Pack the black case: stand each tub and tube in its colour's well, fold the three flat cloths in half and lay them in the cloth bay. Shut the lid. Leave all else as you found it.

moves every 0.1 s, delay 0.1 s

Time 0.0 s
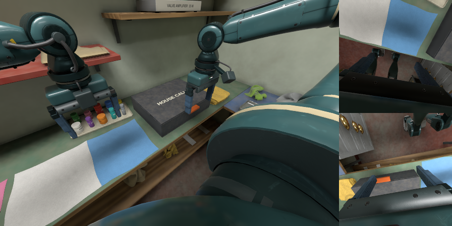C540 R528570342499600501425500434110e591495306 L449565313500600500575500567110e407515251 E458540

hold
E509500
E533499
E565497
E598495
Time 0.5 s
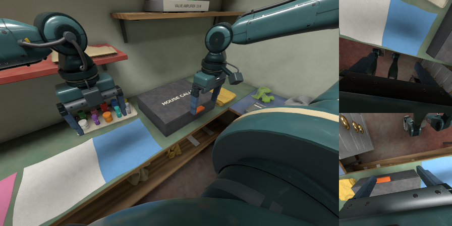C540 R541570338499600501418500443110e599495295 L459565318500600500582500557110e410515262 E465540

E622494
E633494
E629494
E611495
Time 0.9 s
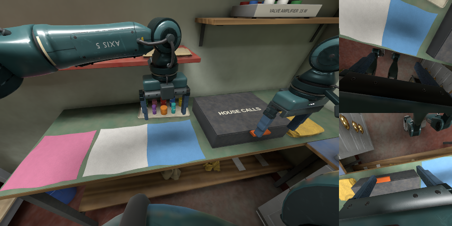C538 R591570301500600501400500494110e618495233 L511565326500600500600500506110e440516304 E496539

E580496
hold
hold
hold
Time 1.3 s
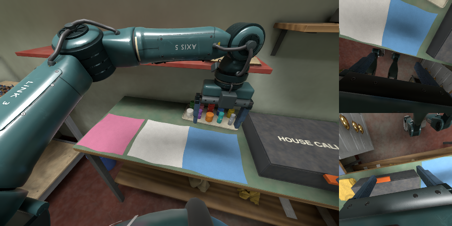C537 R607570274500600501402500521110e615496201 L537566319500600500598500479110e462516317 E512538

hold
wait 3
E495505
E473524
E442551
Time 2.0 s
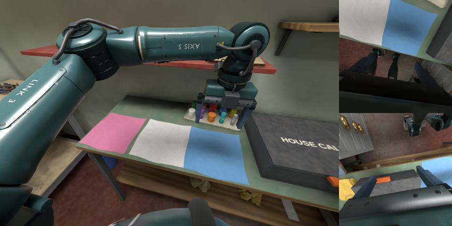C539 R606570277500600501402500519110e616495204 L535565320500600500598500482110e460515317 E510540

E412577
E398589
E405584
E432560
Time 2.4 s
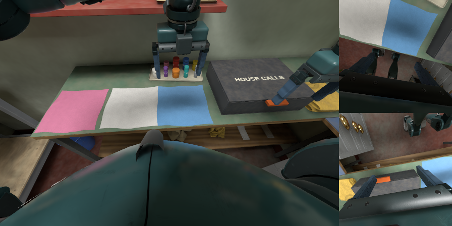C559 R580563318500600501402500479110e616489255 L497558331500600500598500521110e429509298 E487559

hold
hold
hold
hold
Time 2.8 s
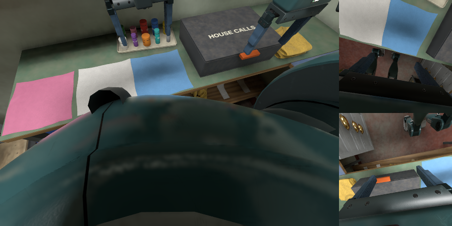C566 R568562329499600501406500467110e613487272 L484557331500600500594500534110e422507291 E480566

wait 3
E496490
E487465
E475432
E465404
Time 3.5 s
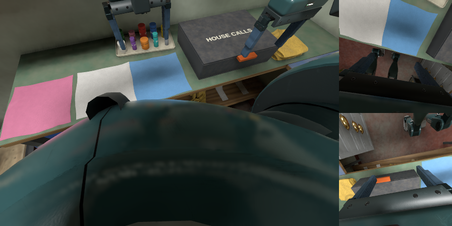C561 R565563330499600501407500464110e611488274 L481558330500600500593500536110e420508287 E478561

E461391
E463398
E472423
hold
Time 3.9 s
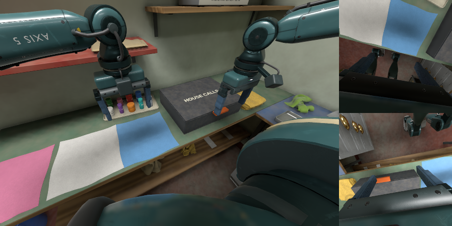C536 R549571334499600501414500450110e604496286 L466566320500600500586500551110e413517268 E469536

hold
hold
hold
hold
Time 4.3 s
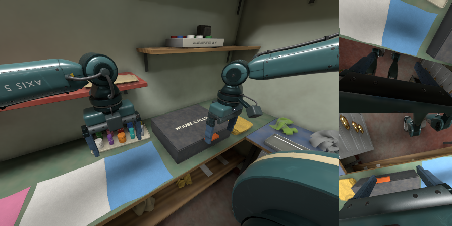C530 R545573336499600501416500446110e601499289 L463568318500600500584500554110e411519264 E467530

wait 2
R501501501501500501500
R501503502503500502500
R502506504506500504500
R504508506509500506500
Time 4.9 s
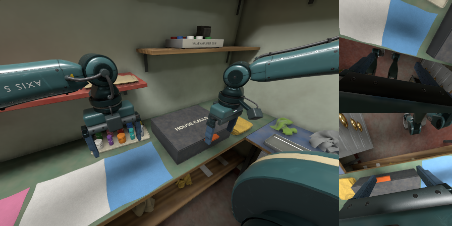C530 R545575337496600506416500446110e603500287 L463568318500600500584500554110e411519264 E467530

R505510508511500507500
R505511509513501508500
R506511509513501508500
R506511509513500508500
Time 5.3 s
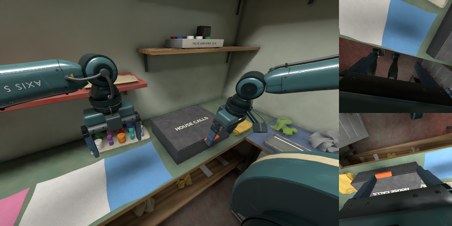C530 R548580340485596524415500447110e608503279 L463568318500600500584500554110e411519264 E467530

R506511509513500508500
R506511509513501508500
R506510509514501508500
R506510509514501508500
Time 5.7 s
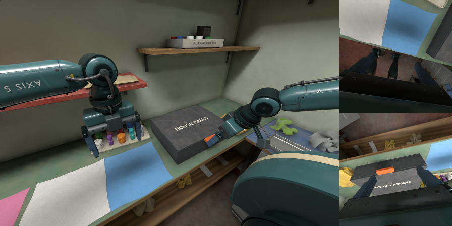C530 R551585345474586543415501448110e611505271 L463568318500600500584500554110e411519264 E467530

R506510509513500508500
R506509509513500508500
R506509509513501509500
R506509508513500509497
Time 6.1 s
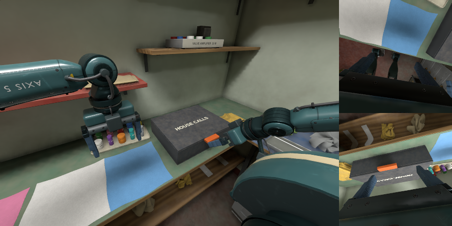C530 R554589349464572559414500448110e615511266 L463568318500600500584500554110e411519264 E467530

R506509508513500508500
R507509508514501508500
R507509508513501508500
R506509508513500508500
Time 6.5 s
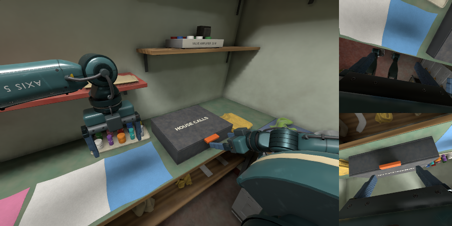C530 R557593352457553573414500449107e622534257 L463568318500600500584500554110e411519264 E467530

R505510508513500507500
R504511508512501507500
R501512509512501508500
R498512509511500507500
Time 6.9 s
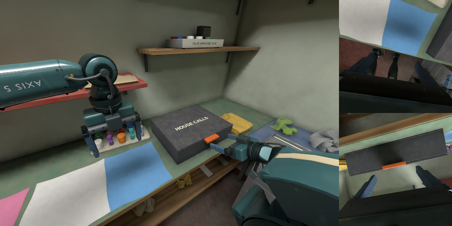C530 R558598356452533582414500449107e621557249 L463568318500600500584500554110e411519264 E467530

R496512509510500506500
R495510508508500505500
R496507505505500503500
R498505503503500502500
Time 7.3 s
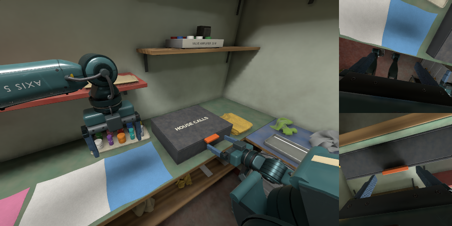C530 R557602359450519585414500449107e616573247 L463568318500600500584500554110e411519264 E467530

R499503501
hold
R500500500
hold
hold
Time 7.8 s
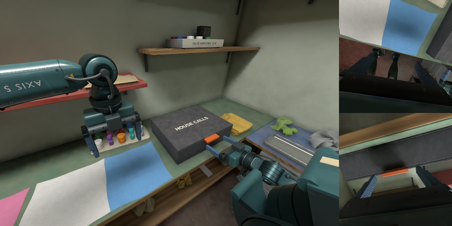C530 R556603360450517585414500449107e615575247 L463568318500600500584500554110e411519264 E467530

hold
R500500502500500500497
R499499504500500500493
R497499507
R496498509
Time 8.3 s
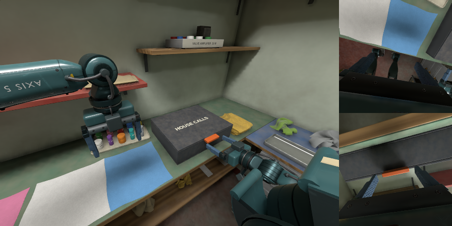C530 R556603361450517585414500449100e616575249 L463568318500600500584500554110e411519264 E467530

R495499510
R495500511
R495500510
R495501508500500500497
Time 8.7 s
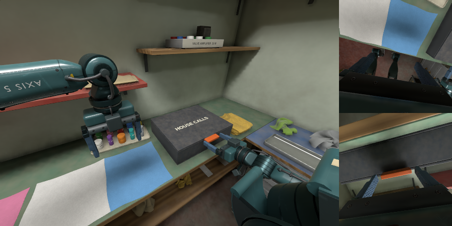C530 R554602366450517585414500449100e615578254 L463568318500600500584500554110e411519264 E467530

R496502506
R498501504
hold
hold
